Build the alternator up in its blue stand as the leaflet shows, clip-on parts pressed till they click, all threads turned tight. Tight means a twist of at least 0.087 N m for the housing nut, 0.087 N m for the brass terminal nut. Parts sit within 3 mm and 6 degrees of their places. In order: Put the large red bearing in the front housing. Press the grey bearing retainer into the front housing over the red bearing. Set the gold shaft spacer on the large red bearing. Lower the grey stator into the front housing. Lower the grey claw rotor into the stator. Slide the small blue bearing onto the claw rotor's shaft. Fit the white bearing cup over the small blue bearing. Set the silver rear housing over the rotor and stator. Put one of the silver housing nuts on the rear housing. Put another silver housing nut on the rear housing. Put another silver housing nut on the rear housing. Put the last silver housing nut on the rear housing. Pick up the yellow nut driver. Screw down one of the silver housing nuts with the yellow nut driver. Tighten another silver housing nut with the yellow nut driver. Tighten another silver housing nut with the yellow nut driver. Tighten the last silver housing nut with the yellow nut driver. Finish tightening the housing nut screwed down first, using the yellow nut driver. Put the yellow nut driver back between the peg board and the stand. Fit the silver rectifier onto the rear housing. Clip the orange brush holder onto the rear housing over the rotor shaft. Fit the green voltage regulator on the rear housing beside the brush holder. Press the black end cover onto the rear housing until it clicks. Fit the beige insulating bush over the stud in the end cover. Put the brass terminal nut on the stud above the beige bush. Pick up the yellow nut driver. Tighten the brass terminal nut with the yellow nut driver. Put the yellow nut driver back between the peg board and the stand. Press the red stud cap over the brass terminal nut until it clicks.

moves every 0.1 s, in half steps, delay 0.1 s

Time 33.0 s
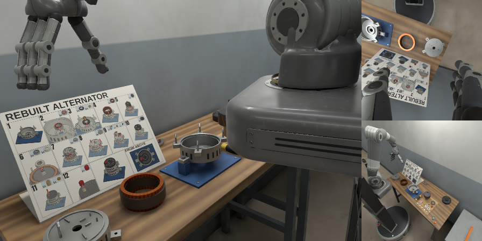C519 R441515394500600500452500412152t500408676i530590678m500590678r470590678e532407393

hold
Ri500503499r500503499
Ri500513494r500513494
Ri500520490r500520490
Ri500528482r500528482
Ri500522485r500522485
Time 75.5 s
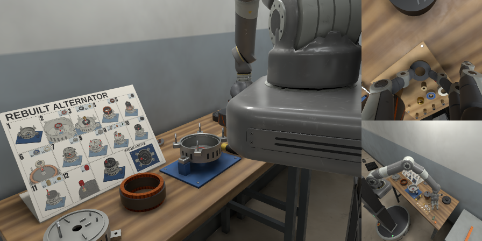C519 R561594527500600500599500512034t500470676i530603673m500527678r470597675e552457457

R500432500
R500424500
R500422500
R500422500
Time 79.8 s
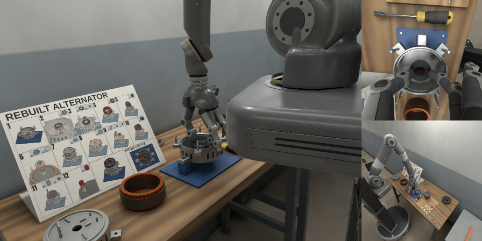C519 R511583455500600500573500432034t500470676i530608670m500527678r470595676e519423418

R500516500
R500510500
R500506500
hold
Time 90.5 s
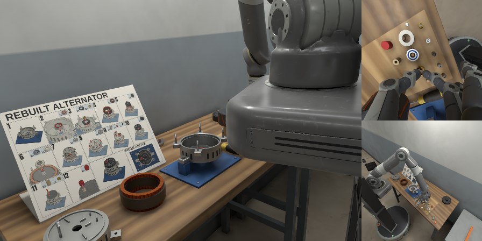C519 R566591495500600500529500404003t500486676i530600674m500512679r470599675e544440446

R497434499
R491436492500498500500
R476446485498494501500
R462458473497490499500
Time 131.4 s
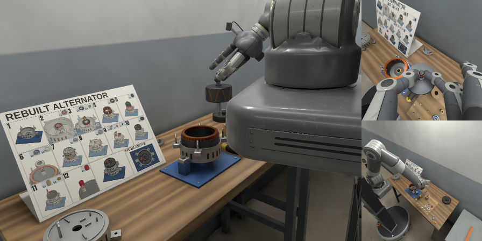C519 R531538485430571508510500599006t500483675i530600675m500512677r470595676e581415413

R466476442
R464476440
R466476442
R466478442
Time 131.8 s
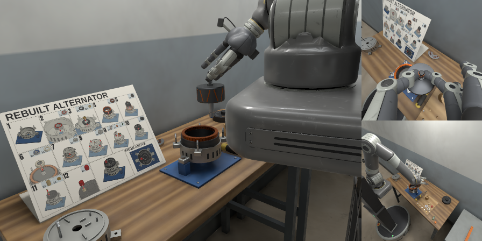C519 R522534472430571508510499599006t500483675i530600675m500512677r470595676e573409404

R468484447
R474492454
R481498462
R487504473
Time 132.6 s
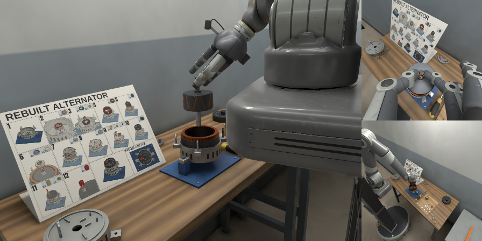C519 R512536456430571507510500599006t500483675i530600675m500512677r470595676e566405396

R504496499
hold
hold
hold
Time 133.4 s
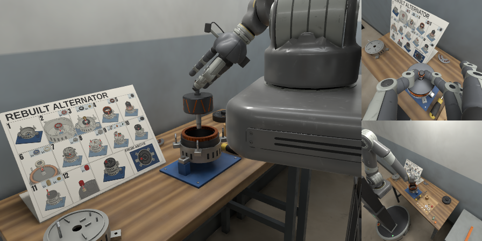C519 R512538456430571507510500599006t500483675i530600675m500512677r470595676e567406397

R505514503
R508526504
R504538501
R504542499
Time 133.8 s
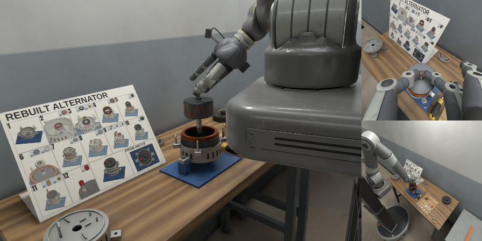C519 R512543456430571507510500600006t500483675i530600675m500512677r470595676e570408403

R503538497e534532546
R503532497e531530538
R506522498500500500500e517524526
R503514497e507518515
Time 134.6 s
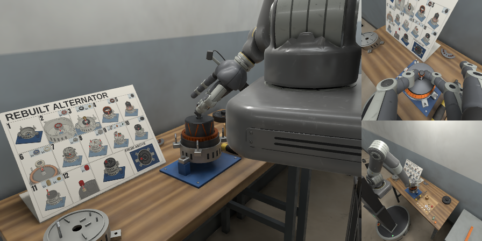C519 R512557457430571507509500600006t500483675i530600675m500512677r470595676e580418418

hold
hold
R504496499
R504502499
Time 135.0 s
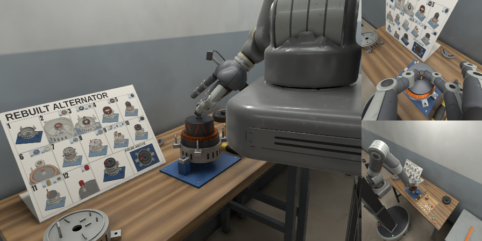C519 R512558457430571507510500600006t500483675i530600675m500512677r470595676e580418418

R503512497
R504522499
R504524499
R504522499
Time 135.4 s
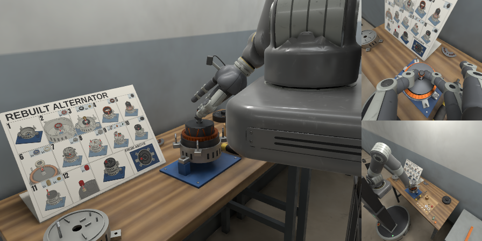C519 R512562456430571507510500600006t500483675i530600675m500512677r470595676e582421422

R504516499
R502508499
R502502499
R504496499
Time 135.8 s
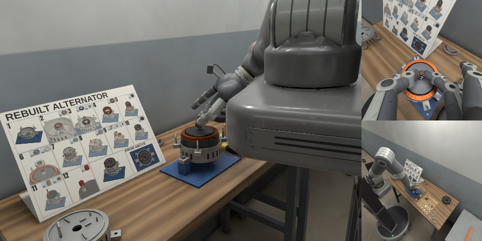C519 R512568456430571506510500600006t500483675i530600675m500512677r470595676e585426427

hold
hold
R500500500t500524488m500464479
Rt500508497m500487495
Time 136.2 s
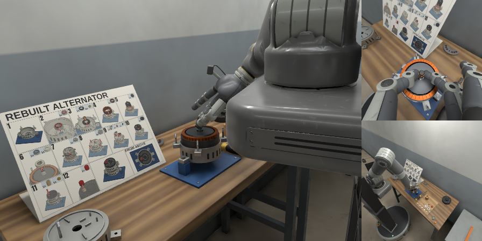C519 R512568456430571507510500600005t500483675i530600675m500512677r470595676e586427428

Rt500499500m500501500
Rt500498500m500502500
Rt500497500m500503500
Rt500497500m500504500
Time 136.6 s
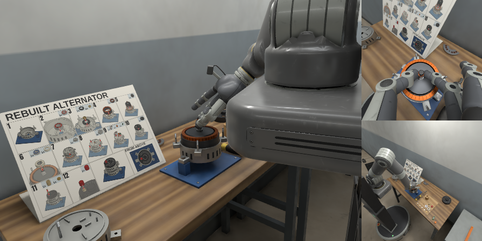C519 R512568456430571507510500600011t500480676i530600675m500514678r470595676e586427428

Rt500494500i500512493m500508500r500514492
R500498500t500494500i500515491r500520489
R500496500t500494500i500513491r500522486
R500492500t500499500i500508494r500517488
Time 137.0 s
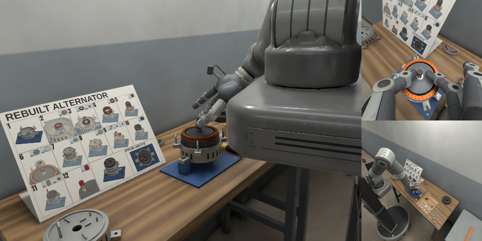C519 R512568456430571507510500600024t500474676i530612668m500521678r470610668e585426427

R499484498t500502500i500505496r500511491
R499476498i500507495
R499470498r500503497
R500466500i500505496
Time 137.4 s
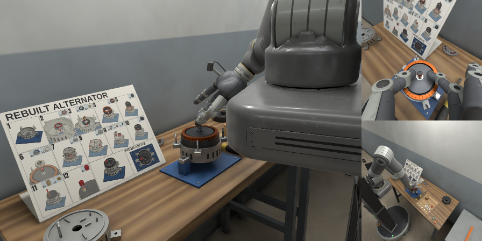C519 R512565456430571507510500600025t500474676i530615666m500522678r470623658e584423425

R500470500i500506494r500501499
R498480501i500507494
R500490500
R500498500i500503497
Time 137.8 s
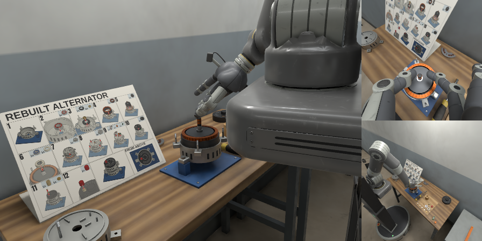C519 R512558456430571507510500600024t500475676i530623658m500522678r470624657e579418419

hold
hold
hold
hold
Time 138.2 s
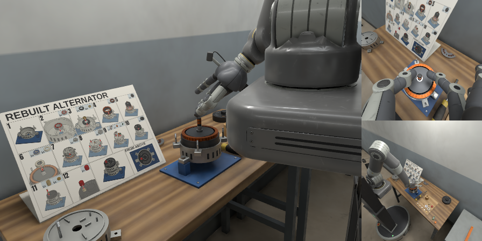C519 R512558456430571507510500600024t500475676i530624657m500522678r470624657e580418419

Rt500497502m500504502
Rt500481506m500520505
Rt500456506m500544505
Rt500441500m500557500
Rt500451496m500550495
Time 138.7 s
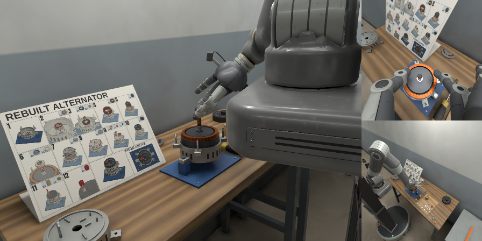C519 R512558456430571507510500600077t500451683i530624657m500551684r470624657e580418419

hold
Rt500483495
hold
Rt500495498
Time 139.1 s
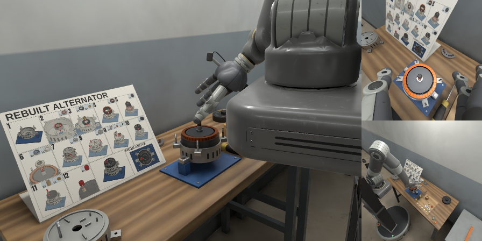C519 R512558456430571507510500600152t500410677i530624657m500590678r470624657e580418419

R500496500t500507499m500492500
R500492500t500511499m500488500
R499482498t500510499m500489500
R500468500t500509499m500490499
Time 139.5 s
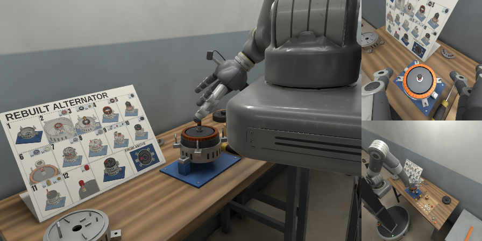C519 R512556456430571507510500600138t500418676i530624657m500579679r470624657e578416417

R500452500t500508499m500490499
R500438500t500507500m500489500
R500428500t500507500m500488500
R500424500t500507500m500488500
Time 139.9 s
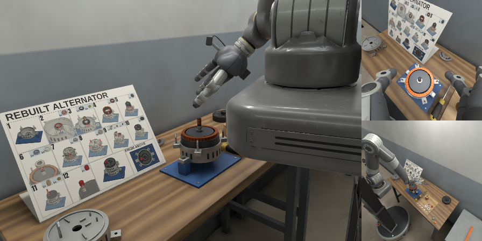C519 R512545456430571507510500600120t500425676i530624657m500568678r470624657e573410408

R506430504499504498500t500507500m500488500
R515442514499512496500t500508500m500488500
R529458524497524490500t500508500m500488500
R547474535495538485500t500509500m500488496
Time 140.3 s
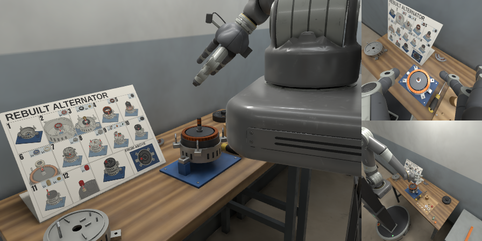C519 R515531458433573512517500599097t500433676i530624657m500554678r470624657e563403391

R556490543492546482500t500509500m500488490
R562502547489550478500t500510500m500487484
R562510549488552477500t500510500m500489486
R557510545489548480500t500509500m500496493
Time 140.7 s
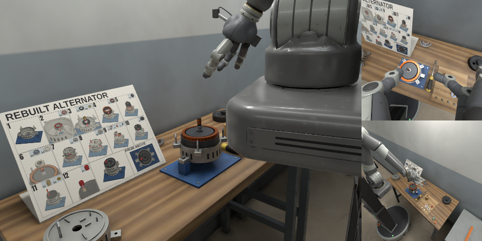C519 R528529468452583527551502586070t500443676i530624657m500537666r470624657e558401381

R549506541489542485500t500511494m500497497
R546508538489538485500t500511489m500497499
R548508539487538485500t500512485
R549508541485540486500t500512486
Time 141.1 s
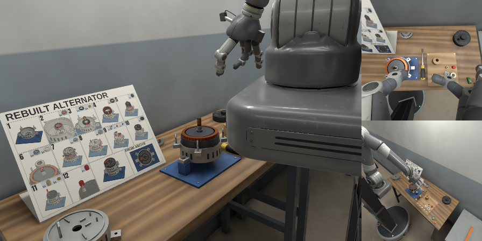C519 R540531477471591531576502565052t500457670i530624657m500532661r470624657e558401383

R549508541486540488500t500510495i500499502m500493497r500499501
R553510546482544489500t500498501i500501500m500499500r500501500e495514550
R562512554477550488500t500498498m500501500
R575514562473560488500t500499497
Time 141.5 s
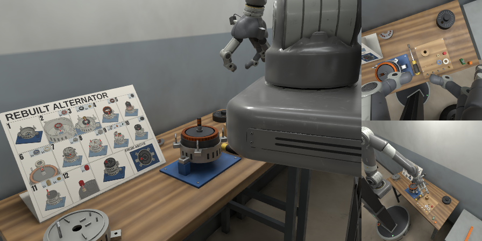C519 R553533488490597523595503532041t500464661i530625656m500529660r470625656e559405395

R578518565472562492500t500502497
R574522560473558494500t500503499
R562530549478548497500t500505500i500499501m500488496r500496503
R546544538485534499500t500502500i500501499m500500501r500499500
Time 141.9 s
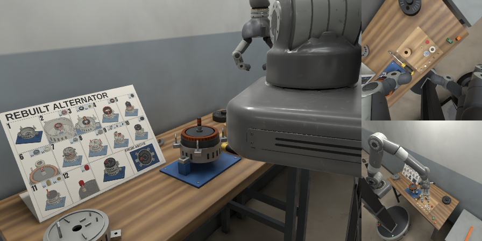C519 R568537500499600507600501492041t500466658i530624658m500530660r470625656e559411412

R530558522489522499500m500502501
R516566512496512499500
R506572504i500502498e510528539
R500576500r500501500e512528536
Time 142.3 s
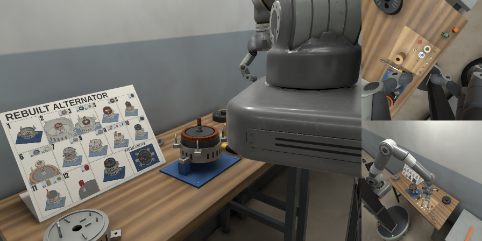C519 R574551504500600500597500477039t500468658i530623659m500530660r470624657e561420426

R499578498r500500501
R497578499r500500501
R497578499
R499576498
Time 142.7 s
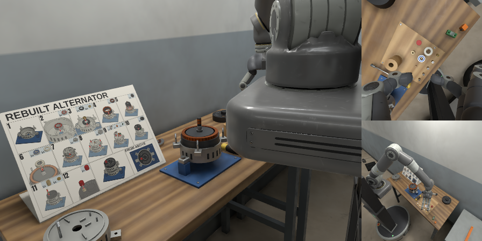C519 R574571504500600500597500477039t500468658i530623659m500530660r470625657e563430437

R500576500
R500576500r500501499
R499572498
R500560500e511538528
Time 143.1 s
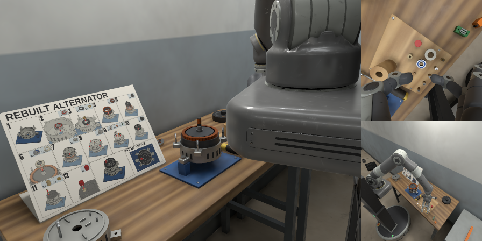C519 R574586504500600500597500477039t500468658i530623659m500530660r470624658e563437444

R500546500
R499534498r500502498
R499520498500500500500
R500508500
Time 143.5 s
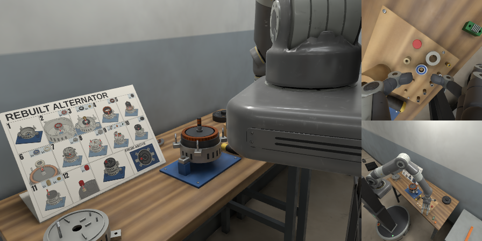C519 R574596504500600500597500477039t500468658i530623659m500530660r470623658e565444449

hold
hold
hold
R500504500
R502510499
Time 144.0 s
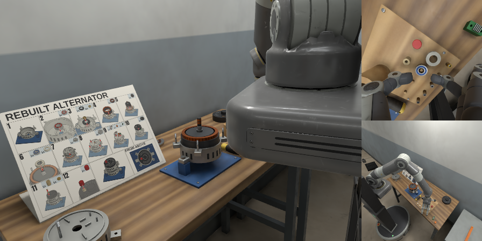C519 R574596504500600500597500477039t500468658i530623659m500530660r470623659e565445450

R502520499
R500526500
R499524498
R499520498
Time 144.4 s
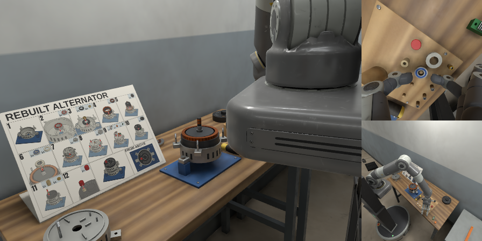C519 R574600504500600500597500477039t500468658i530623659m500530660r470623659e565448451

R500514500
hold
R499502498
hold
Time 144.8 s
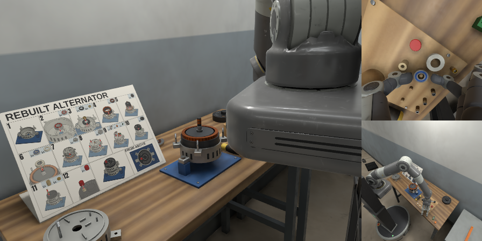C519 R574603504500600500597500477039t500468658i530623659m500530660r470623659e565450453

hold
hold
Rt500509500i500502498m500491500r500502498
Rt500512500m500488500
Rt500501500m500499499
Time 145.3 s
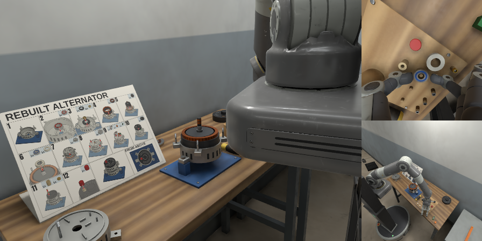C519 R574603504500600500597500477033t500471658i530622659m500527660r470623659e565450453

Rt500501499i500500499m500498498r500500499
R502502499i500497503m500497497r500496503
Rt500503498i500495504m500495498r500494505
Rt500502499i500495504r500496503
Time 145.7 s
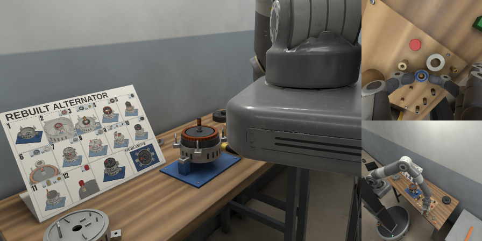C519 R574603504500600500597500477028t500473658i530619662m500524659r470617664e565450453

Rt500503499r500498501
Ri500494504m500496499r500498501
Rt500504499i500495504r500499501
Ri500494504m500495499r500501500
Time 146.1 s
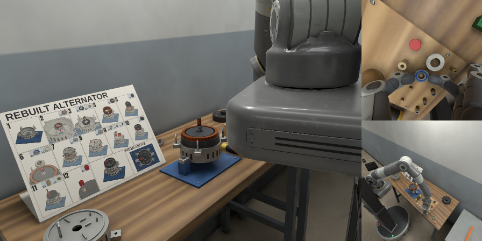C519 R574603504500600500597500477027t500473658i530612667m500524659r470608670e565450453

Ri500493504r500501499
Ri500495503
R500500500i500494503r500497501
R498496501i500493504r500495503
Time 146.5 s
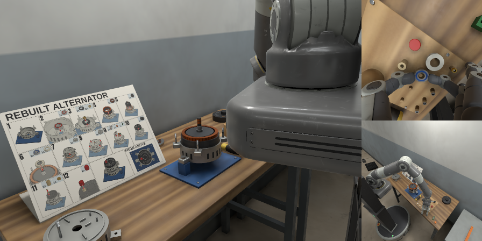C519 R574603504500600500597500477027t500473658i530609669m500524659r470608670e565450453

R497488499t500504498i500492504r500494503
R495476497i500492504m500494498r500493504
R489462491500496500500i500494503
R477452482500492500500i500494503r500495502
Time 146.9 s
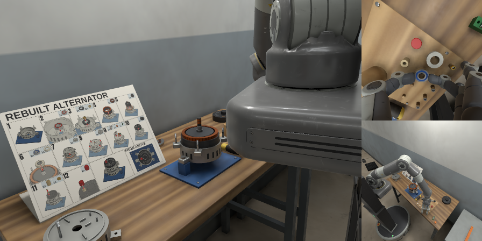C519 R573598503500600500598500478027t500474658i530599674m500524660r470600674e564446450

R461448471500488500500
R445446461500482500500
R436448453500480500500r500497501e475446456
R430450447498478501500
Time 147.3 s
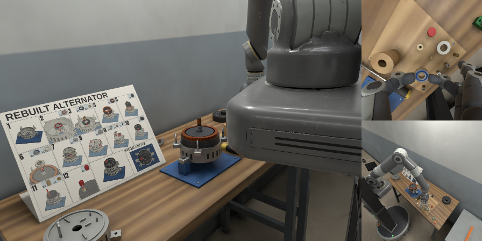C519 R561586495500600501600500491027t500474658i530595676m500524660r470596675e558434441

R430450445498478501500
R428450446498478501500
R426450446498478501500
R428450446498478501500
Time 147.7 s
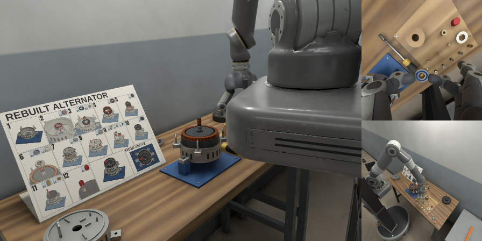C519 R545575482500600501600500508027t500474658i530595676m500524660r470595676e551422429

R428450446498476501500
R428452446498476501500
R428452448498478501500e486466444
R428450446498478501500e490468442
